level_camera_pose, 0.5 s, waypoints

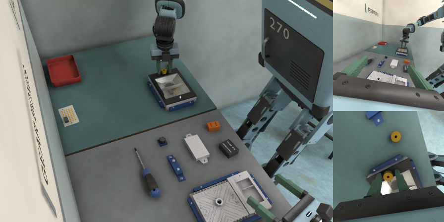R 9 822 1021, 0 100 0, 99 0 15, 35. L 267 690 389, -65 7 76, 76 16 63, 110. Base. Camera 873, 2 72 69, 100 -2 0
R502706505500600500599500515035 L567672347435507576576516563110 B500500500

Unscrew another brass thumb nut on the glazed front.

R502705505500600500552500415035 L567672347435507576576515563110
